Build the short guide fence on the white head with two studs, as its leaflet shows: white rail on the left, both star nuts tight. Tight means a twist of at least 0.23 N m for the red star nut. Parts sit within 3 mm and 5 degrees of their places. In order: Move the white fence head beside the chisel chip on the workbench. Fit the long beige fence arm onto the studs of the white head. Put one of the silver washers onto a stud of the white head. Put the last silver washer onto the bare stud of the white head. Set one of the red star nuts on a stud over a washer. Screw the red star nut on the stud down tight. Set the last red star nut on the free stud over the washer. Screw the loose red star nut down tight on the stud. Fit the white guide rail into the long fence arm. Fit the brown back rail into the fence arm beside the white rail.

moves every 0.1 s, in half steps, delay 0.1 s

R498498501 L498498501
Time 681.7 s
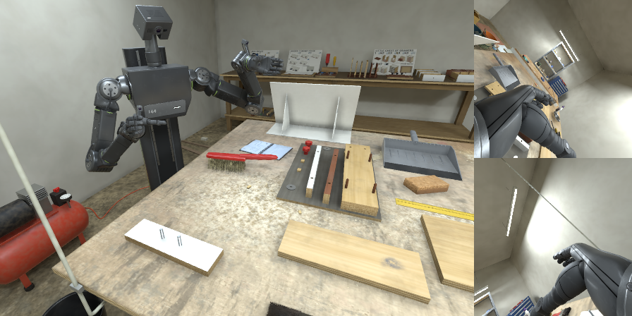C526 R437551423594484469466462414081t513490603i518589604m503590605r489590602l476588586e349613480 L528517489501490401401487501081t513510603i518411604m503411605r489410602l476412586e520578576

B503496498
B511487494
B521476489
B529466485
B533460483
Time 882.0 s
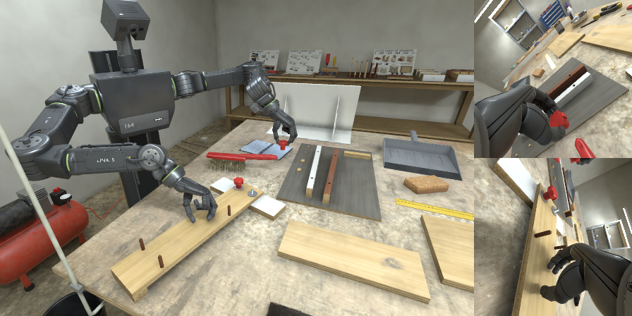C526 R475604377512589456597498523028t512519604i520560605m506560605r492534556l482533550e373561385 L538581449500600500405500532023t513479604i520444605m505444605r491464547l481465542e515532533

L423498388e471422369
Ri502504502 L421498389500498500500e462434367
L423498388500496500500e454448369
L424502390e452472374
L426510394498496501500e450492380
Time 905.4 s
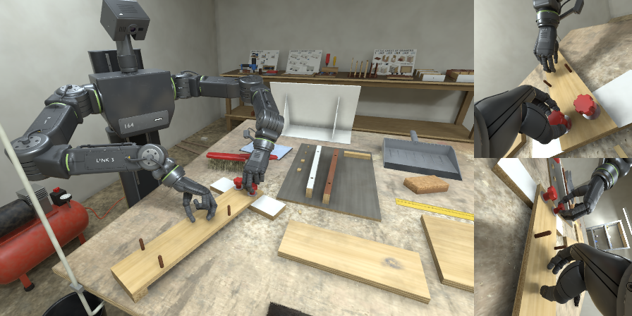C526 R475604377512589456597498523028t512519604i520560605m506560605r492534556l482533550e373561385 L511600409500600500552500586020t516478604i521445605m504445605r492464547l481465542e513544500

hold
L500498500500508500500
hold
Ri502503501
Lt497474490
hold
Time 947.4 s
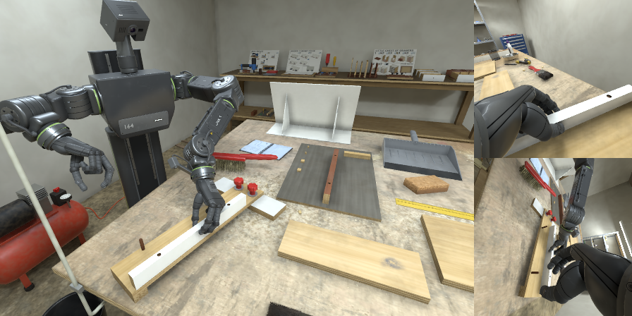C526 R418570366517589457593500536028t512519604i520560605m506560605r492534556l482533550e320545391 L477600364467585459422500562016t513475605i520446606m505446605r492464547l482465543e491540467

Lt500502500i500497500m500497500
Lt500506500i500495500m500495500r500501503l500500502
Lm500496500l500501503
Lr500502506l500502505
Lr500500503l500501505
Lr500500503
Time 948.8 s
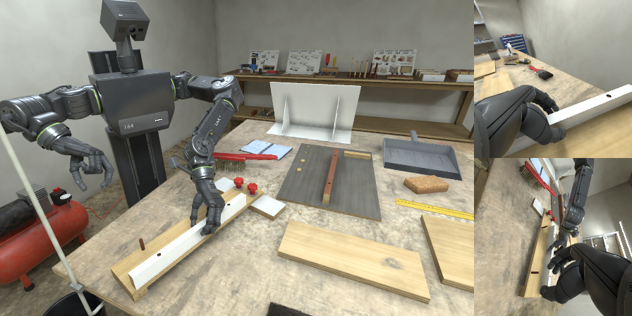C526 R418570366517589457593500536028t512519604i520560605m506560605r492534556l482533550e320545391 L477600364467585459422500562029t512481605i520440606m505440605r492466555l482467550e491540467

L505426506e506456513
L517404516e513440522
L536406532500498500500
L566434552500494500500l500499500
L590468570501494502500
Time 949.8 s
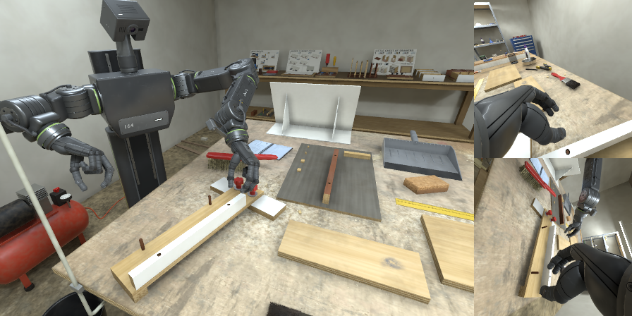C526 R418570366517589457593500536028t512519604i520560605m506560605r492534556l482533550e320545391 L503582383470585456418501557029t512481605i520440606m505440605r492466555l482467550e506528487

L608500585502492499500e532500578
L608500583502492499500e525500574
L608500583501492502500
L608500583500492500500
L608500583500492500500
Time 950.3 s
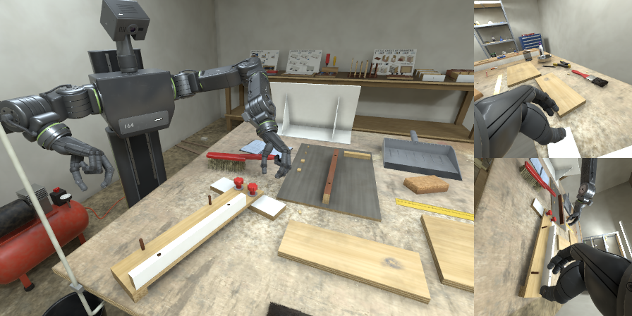C526 R418570366517589457593500536028t512519604i520560605m506560605r492534556l482533550e319545391 L526582400472585455415500553029t512481605i520440606m505440605r492466555l482467550e513528505

L605500582502494499500e511512559
L605500582502494499500e509512554
L605500582502492499500e506512548
L607500581500492500500e505518542
L607500581500492500500
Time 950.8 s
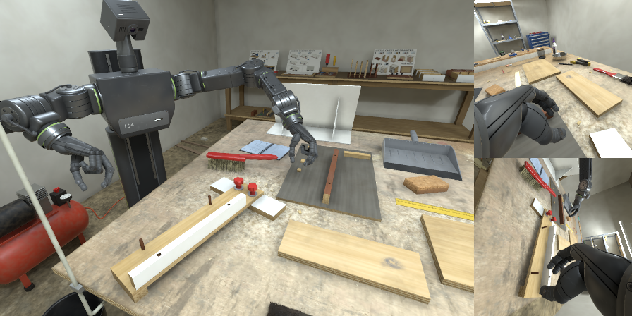C526 R418570366517589457593500536028t512519604i520560605m506560605r492534556l482533550e320545391 L549582417475586455412500548029t512481605i520440606m505440605r492466555l482467550e516531518

L607500581500492500500
L607498581501492497500
L606500584501492497500
L605500582501492497500
L592508573
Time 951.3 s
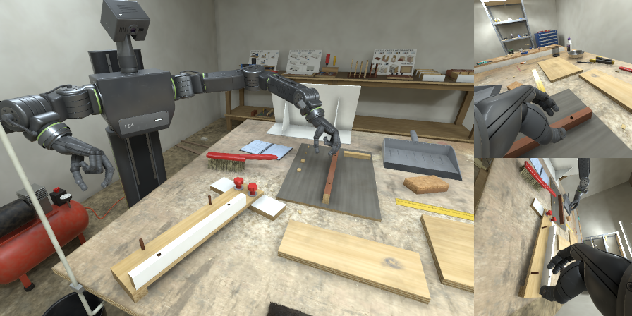C526 R418570366517589457593500536028t512519604i520560605m506560605r492534556l482533550e320545391 L573583435478586454410500543029t512481605i520440606m505440605r492466555l482467550e517537525

L562526550500494500500
L533536526e500516482
L512528510e501510488
hold
hold
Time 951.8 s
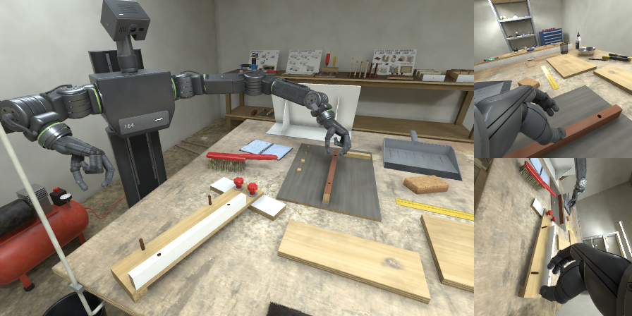C526 R419570366517589457593500536028t512519604i520560605m506560605r492534556l482533550e320545391 L584588443479586453409500541029t512481605i520440606m505440605r492466555l482467550e517542524

hold
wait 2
L497498499
L495498498
hold
hold
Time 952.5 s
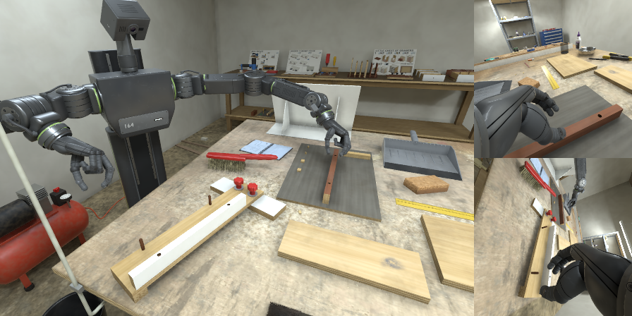C526 R418570366517589457593500536028t512519604i520560605m506560605r492534556l482533550e320545391 L584588442479586453408500540029t512481605i520440606m505440605r492466555l482467550e517542524

hold
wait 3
L501528506
L503556510
L503574510
L501572506501500497500
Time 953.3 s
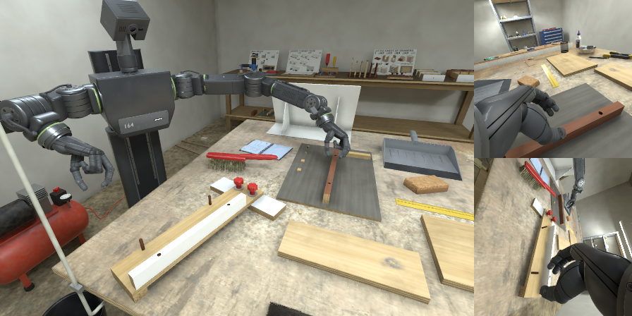C526 R418570366517589457593500536028t512519604i520560605m506560605r492534556l482533550e320545391 L584592443479586453408500540029t512481605i520440606m505440605r492466555l482467550e517544523

L499562503
L498546501
L498528501500500500500
hold
hold
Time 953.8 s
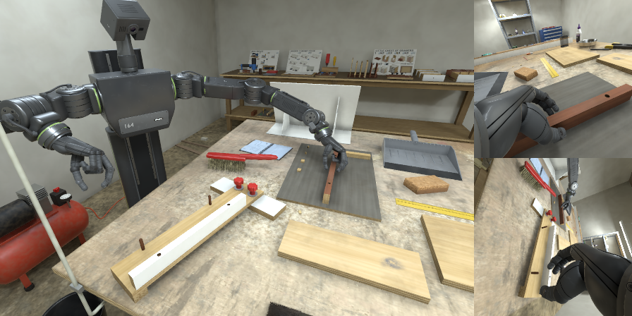C526 R418570366517589457593500536028t512519604i520560605m506560605r492534556l482533550e320545391 L584605443480586453409500540029t512481605i520440606m505440605r492466555l482467550e516550521

hold
hold
Lt500494500i500507500m500505500
hold
Lt500494500i500508499m500505500
Lt500495500i500508499m500505500
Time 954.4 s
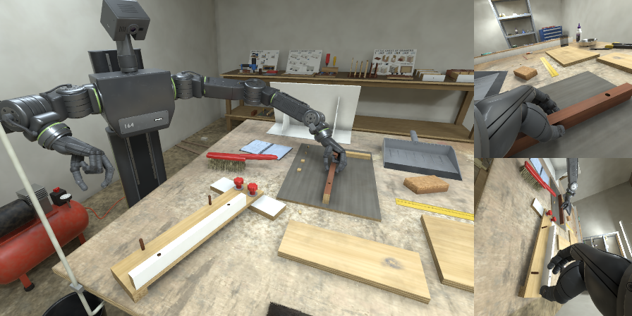C526 R418570366517589457593500536028t512519604i520560605m506560605r492534556l482533550e320545391 L584605443479586453409500540019t512476605i520446606m505445605r492466555l482467550e516551521

Lt500495500i500502500m500505500
Lt500500499m500505500
Lt501494499i499504499m500502499
Lt501488496i499508497m500504497r500500498l500500499
Lt502481494i498511496m499507496l500500498
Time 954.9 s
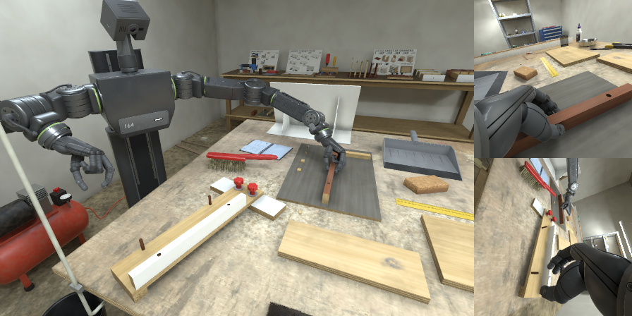C526 R418570366517589457593500536028t512519604i520560605m506560605r492534556l482533550e320545391 L584605443479586453409500540015t512476605i520448606m505448606r492466555l482467550e516551521

Lt502480493r500500497
Ll501500498
Lr500500498l501499498
Lt502482494r500500498
Lr500500498l500500498
hold
Lr500500498l500500498
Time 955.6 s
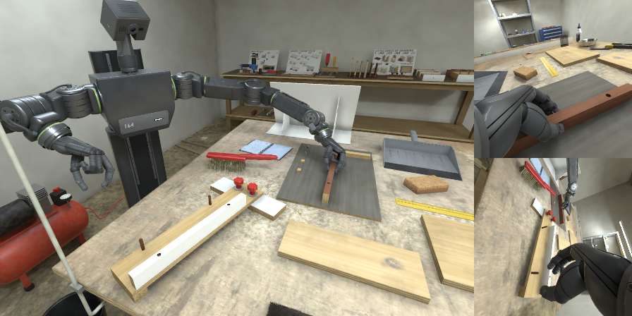C526 R418570366517589457593500536028t512519604i520560605m506560605r492534556l482533550e320545391 L584605443479586453409500540013t512474605i520449606m505448605r492466550l482466546e516551521

L496496502
L496480502
L498460501r499499499l500499499
L498428501e501462511
L496402502e503450514
L487384497e498440519
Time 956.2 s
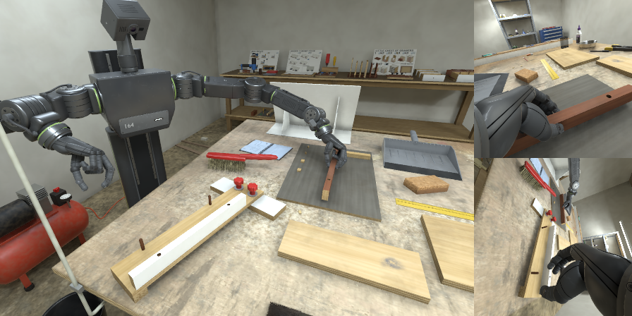C526 R419570366516589457593500536028t512519604i520560605m506560605r492534556l482533550e320545391 L584600443480586453409500540013t512474605i519449606m505448605r491466548l482465544e517548522

L471382487500502500500t502482494r500499499l500500499
L441410471500504500500
L410446453500506500500
L389478441500508500500
L380492436500508500500e497472504
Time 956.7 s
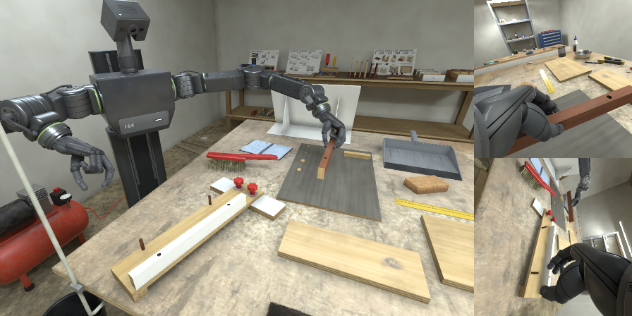C526 R418570366517589457593500536028t512519604i520560605m506560605r492534556l482533550e320545391 L576580439479586454409501542013t512474604i519449606m505448605r491465547l482465543e516536528

L379498435498510501500e497476495
L377502436499510503500e498478483
L377502436499510503500e498480474
L377502436500508500500e498482465
L379500435500508500500e497482462
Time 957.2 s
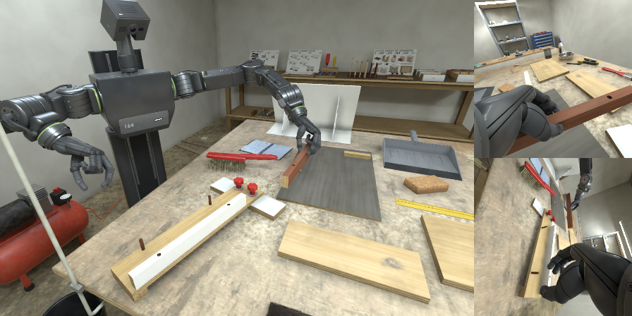C526 R418570366516589457593500536028t512519604i520560605m506560605r492534556l482533550e320545391 L551580425476586455412500547013t511474604i519449606m505448605r491465547l482465543e516531527

L380502436500508500500e497486448
L380500436501510502500e495486445
L380500436500510500500e493488441
L380500436500508500500e491490436
L380500436498508501500e486490427
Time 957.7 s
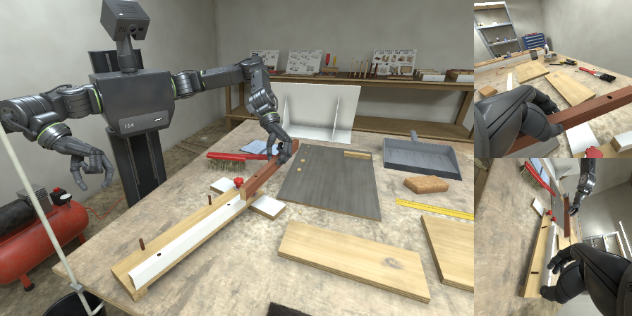C526 R418570366517589457593500536028t512519604i520560605m506560605r492534556l482533550e320545391 L525580411474586457415500552013t511474604i519449606m505448605r491465547l482465543e515528517

L380498436498508501500
L380496436498508501500
L380496436500508500500e474494415
L380496436500508500500e468492411
L380496436500508500500e462496409
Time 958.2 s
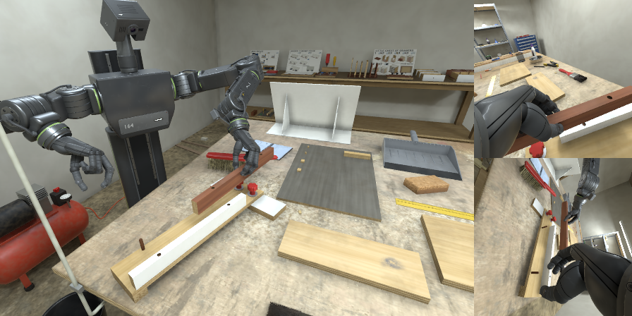C526 R418570366517589457593500536028t512519604i520560605m506560605r492534556l482533550e320545391 L500580397471586458418501557013t511474604i519449606m505448605r491465547l482465543e511526501

L380496436498508501500e456496410
L381496438498508501500e450498411
L383498439498508501500e443500412
L392508444500508500500e444510418
L407524452500508500500e450520429
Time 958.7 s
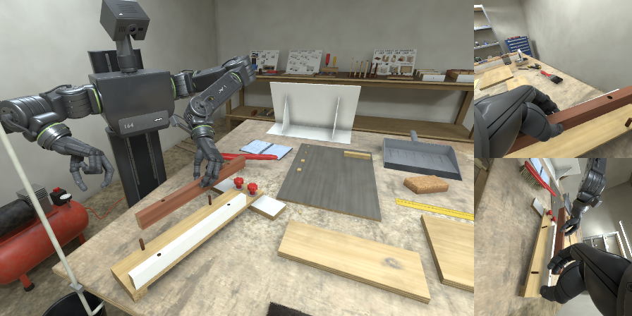C526 R418570366517589457593500536028t512519604i520560605m506560605r492534556l482533550e320545391 L474580383469586460421500562013t511474604i519449606m505448605r491465547l482465543e501525482

L439540470e467530451
L471548487498502501500e484534472
L493538499e494522487
Le496512493
hold
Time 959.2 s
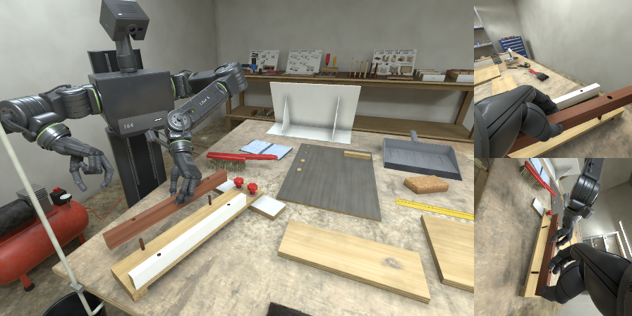C526 R418570366517589457593500536028t512519604i520560605m506560605r492534556l482533550e320545391 L461588376468586461423500564013t511474604i519449606m505448605r491465547l482465543e495530472

hold
hold
hold
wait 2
L503498505
hold
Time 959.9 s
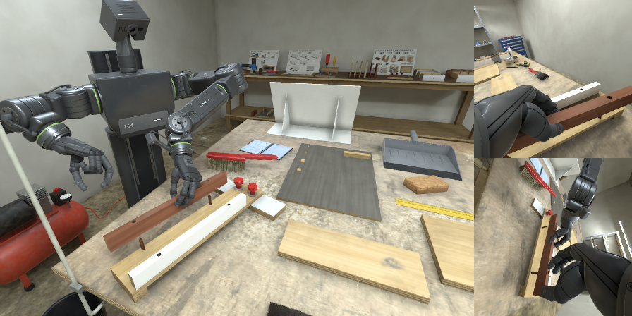C526 R418570366517589457593500536028t512519604i520560605m506560605r492534556l482533550e320545391 L461589376467586461423500564013t511474604i519449606m505448605r491465547l482465543e495530471

L503498505
hold
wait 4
L503502501500494504500
L504508500501490506500
hold
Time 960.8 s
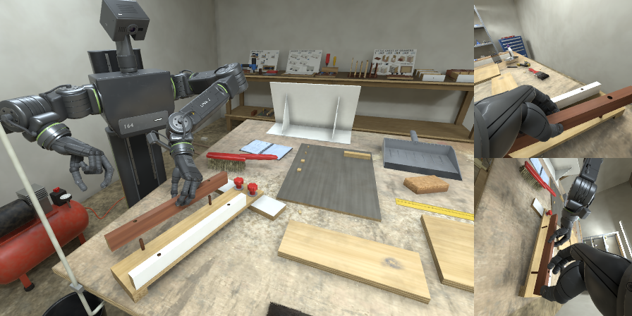C526 R418570366517589457593500536028t512519604i520560605m506560605r492534556l482533550e320545391 L462589376467586461423500564013t511474604i519449606m505448605r491465547l482465543e495530472

L503504501
hold
hold
hold
hold
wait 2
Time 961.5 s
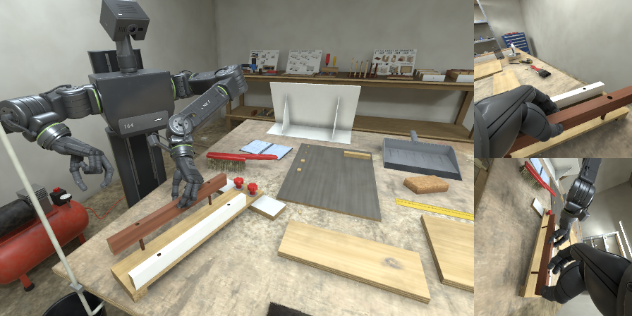C526 R418570366517589457593500536028t512519604i520560605m506560605r492534556l482533550e320545391 L462590376467585460421498561013t511474604i519449606m505448605r491465547l482465543e495531471

L499502503
L499506503501498502500
L499508503
L501508502
L503506501
hold
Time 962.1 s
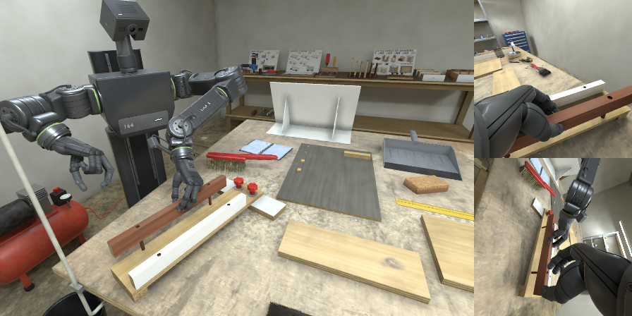C526 R418570366517589457593500536028t512519604i520560605m506560605r492534556l482533550e320545391 L462592376466585460420497560013t511474604i519449606m505448605r491465547l482465543e494532471

L502502504
L498500505
L496500506
L496500506
hold
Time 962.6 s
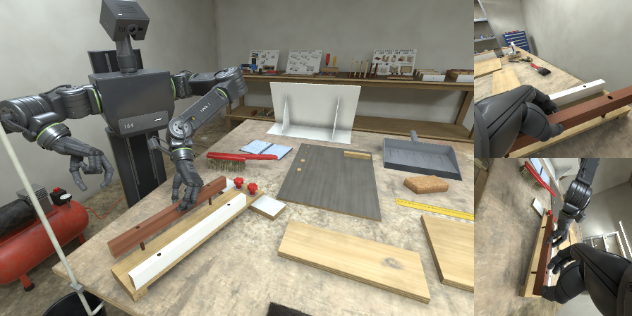C526 R418570366517589457593500536028t512519604i520560605m506560605r492534556l482533550e320545391 L462592376467585460420497560013t511474604i520449606m505448605r491465547l482465543e495533471

L501500502
L503502501t504483494i499511496m500508496r500499500
L503502501
L501502502
L500500504
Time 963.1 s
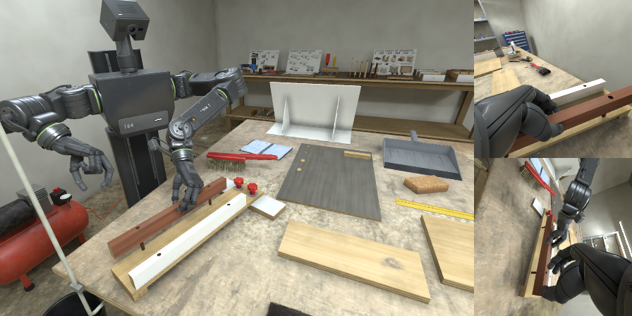C526 R418570366517589457593500536028t512519604i520560605m506560605r492534556l482533550e320545391 L462593376467585460420497560013t512474604i521449605m505448605r492464547l482465543e494533471

L500500504
hold
hold
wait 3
L499510503501500502500
L502522504
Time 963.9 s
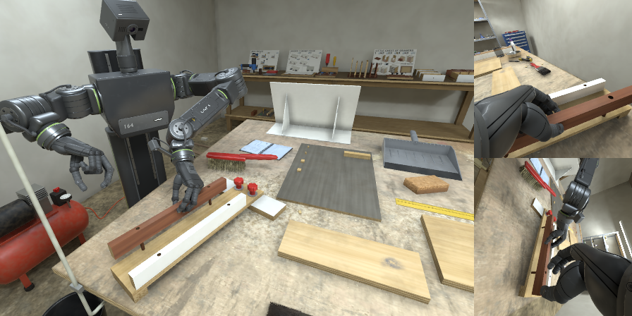C526 R418570366517589457593500536028t512519604i520560605m506560605r492534556l482533550e320545391 L462593376467585460420497560013t512474604i521450605m505448605r492464547l482465543e495534471

L502530504502500504500
L502530504
L500526504
L500520504e495506494
Le495502494
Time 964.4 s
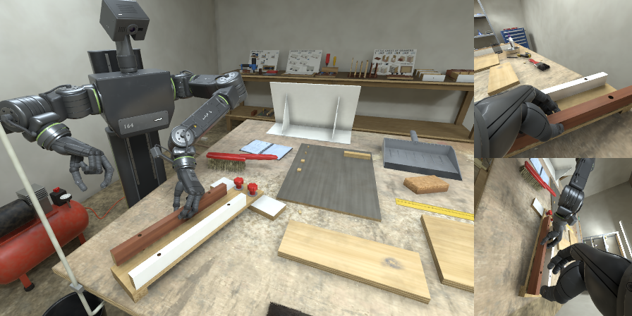C526 R418570366517589457593500536028t512519604i520560605m506560605r492534556l482533550e320545391 L462599376465585461420495560013t512474604i521450605m505448605r492464547l482465543e495538470

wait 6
Lt501491498i499506498m500504499
L499500503t500499500i500501500m500501500
Lt500501500i500499500m500499500
Lt500501500i500498500m500498500
Lt500502500i500498500m500498500
Lt500502500i500497500m500497500
Lt500505500i499493500m500495500r500502502l500500502
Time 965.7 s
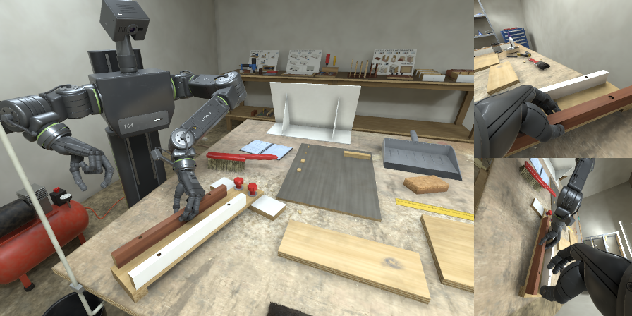C526 R418570366517589457593500536028t512519604i520560605m506560605r492534556l482533550e320545391 L462600376465585461420495560018t512477605i521447606m506446605r492464547l482465542e494537470

Lr500502503l500501503
Lt500502500r500502504l500502507
L501500502r500501505
Lm500499500l500501505
Lr500499503l500500505
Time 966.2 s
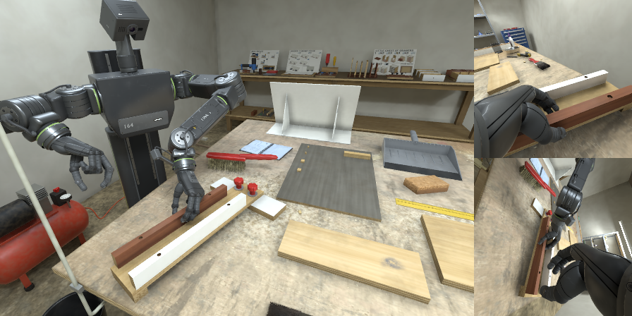C526 R418570366517589457593500536028t512519604i520560605m506560605r492534556l482533550e320545391 L462600376465585461420495560028t512481605i520440606m506441605r492467552l482468548e494537469

Lr500500502l500499505
Lr500500501
hold
Ll500500502
Ll500500502
L502488504t500504500i500497500m500497500
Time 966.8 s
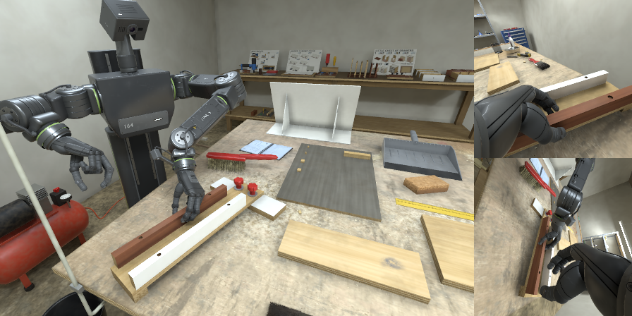C526 R418570366517589457593500536028t512519604i520560605m506560605r492534556l482533550e320545391 L462600376465585461420495560028t512481605i520440606m506440605r492466555l482467553e494537469

L502458504t500509500i500491500m500491500
L506430508501504497500t501514500i500486500m500486500l500500499
L520422523504514489500t501512500i500488500m500488500l500500498
L534432537506524479500e522440540
L545452547507530474500l500500498
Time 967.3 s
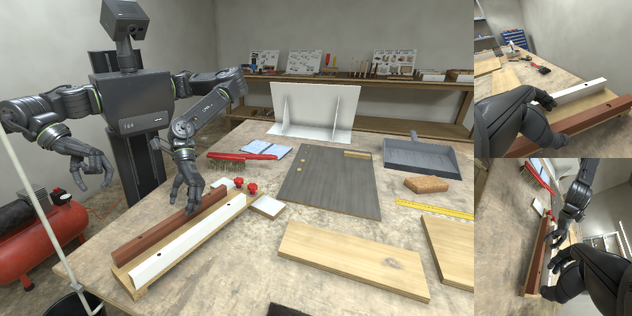C526 R418570366517589457593500536028t512519604i520560605m506560605r492534556l482533550e320545391 L463591377466586463422496562054t513493605i520427606m506427605r492466555l482467553e496532472

L549468554508532471500
L551478555507534470500l500500498
L551482555507536470500
L551482555507536470500e522466554
L550482556509534469500
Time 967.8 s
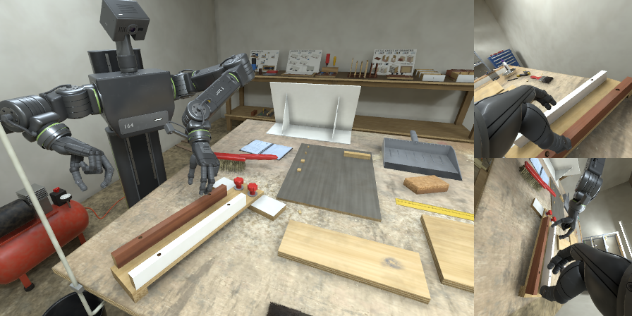C526 R418570366517589457593500536028t512519604i520560605m506560605r492534556l482533550e320545391 L474584388478594474439508579059t513497605i520425606m506425605r492466555l482467551e502523483

L550482556509534469500
L550482556509534469500
L551482555509536469500
L551482555507534470500
L550484556507534470500
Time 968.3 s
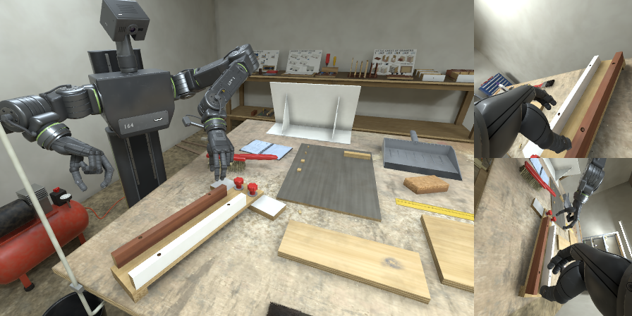C526 R418570366517589457593500536028t512519604i520560605m506560605r492534556l482533550e320545391 L486581399495598483464514592059t513497605i520425606m506425605r492466555l482467551e506516495

L550484556509534469500e517496558
L550484556509534469500
L550484556509536469500e519510562
L551484558509536469500e517512563
L551484558509534469500e516514564
